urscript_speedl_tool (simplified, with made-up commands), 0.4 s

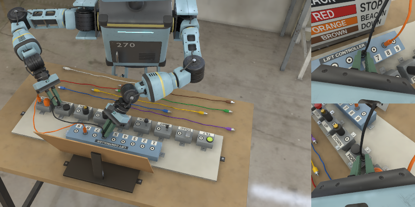R -418 1161 1154, 46 77 -45, -70 0 -72, 13. L -172 1163 973, -49 77 -41, -65 -1 76, 13. Base. Camera 1234, 3 71 71, 100 -4 0

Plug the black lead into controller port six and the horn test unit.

right: speedl(in_tool([0.000, 0.000, 0.000, 0.00, 0.00, 0.00]), a=5)
right: rq_move(195)
left: speedl(in_tool([0.000, 0.000, 0.000, 0.00, -0.01, 0.00]), a=5)
left: rq_move(195)
set_base([0.000, 0.000, 0.000])
